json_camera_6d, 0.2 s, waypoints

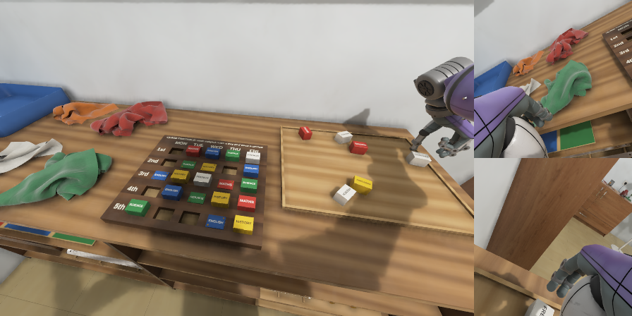R 575 -27 513, 0 71 70, 94 23 -23, 54, tips 14 12 125, 23 81 126, 6 82 125, -10 41 66. L -499 142 163, 0 72 70, 18 69 -70, 96, tips 15 12 123, 21 -106 124, 4 -106 125, -13 -107 122. Base. Head -10 44. Camera 1208, 0 -72 -70
{"right": {"position": [0.575, -0.027, 0.513], "rotation": [0.332, -0.662, 0.672, 0.943, 0.235, -0.235], "gripper": 0.054, "thumb": [0.014, 0.012, 0.125], "index": [0.023, 0.081, 0.126], "middle": [0.006, 0.082, 0.125], "ring": [-0.010, 0.041, 0.066]}, "left": {"position": [-0.499, 0.142, 0.163], "rotation": [0.984, -0.125, 0.127, 0.179, 0.686, -0.705], "gripper": 0.096, "thumb": [0.015, 0.012, 0.123], "index": [0.021, -0.106, 0.124], "middle": [0.004, -0.106, 0.125], "ring": [-0.013, -0.107, 0.122]}, "base": [0.000, 0.000, 0.000], "head": [-0.179, 0.774]}

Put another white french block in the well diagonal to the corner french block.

{"right": {"position": [0.575, -0.023, 0.516], "rotation": [0.340, -0.657, 0.673, 0.940, 0.239, -0.242], "gripper": 0.052, "thumb": [0.015, 0.015, 0.125], "index": [0.023, 0.078, 0.126], "middle": [0.006, 0.079, 0.125], "ring": [-0.010, 0.041, 0.066]}, "left": {"position": [-0.499, 0.142, 0.163], "rotation": [0.984, -0.125, 0.127, 0.179, 0.686, -0.705], "gripper": 0.096, "thumb": [0.015, 0.012, 0.123], "index": [0.021, -0.106, 0.124], "middle": [0.004, -0.106, 0.125], "ring": [-0.013, -0.107, 0.122]}, "base": [0.000, 0.000, 0.000], "head": [-0.178, 0.774]}
